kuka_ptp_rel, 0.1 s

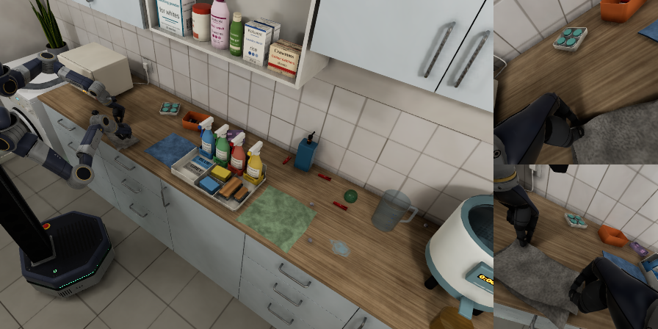R joints 32 49 -78 95 33 -67 45, 517 -15 55, -5 20 -98, 97 26 1, 0, tips 16 42 122, 17 53 123, 7 45 63, -10 43 56, -22 42 51. L joints 41 83 -107 86 64 -60 82, 542 173 30, -20 -26 -94, -88 -38 29, 0, tips 15 -37 125, 16 -53 126, 6 -45 63, -10 -43 56, -22 -42 51. Torso joints 636. Base. Camera 334 -1471 1197, 41 58 -70, 85 -52 7

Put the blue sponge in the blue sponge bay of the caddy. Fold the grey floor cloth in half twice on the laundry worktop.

R: PTP_REL {A1 0.99, A2 -0.53, A3 -1.20, A4 0.66, A5 -0.59, A6 0.39, A7 0.36}
R: SET_thumb({thumb_x 0.3, thumb_y 1.0, thumb_z -0.1})
R: SET_index({index_x 0.2, index_y -1.2, index_z -0.1})
L: GRIP(0.2)
